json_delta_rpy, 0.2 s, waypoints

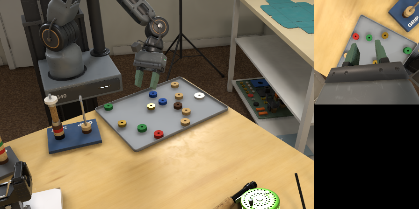R 439 213 157, 49 -43 -76, -65 -76 1, 42. Base. Camera 1396 -92 729, -79 28 -55, 36 93 -4

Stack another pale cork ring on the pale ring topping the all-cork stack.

{"arm": {"position": {"x": 8.7, "y": 50.2, "z": -30.0}, "rotation": {"roll": 0.7, "pitch": -0.2, "yaw": 3.0}}}
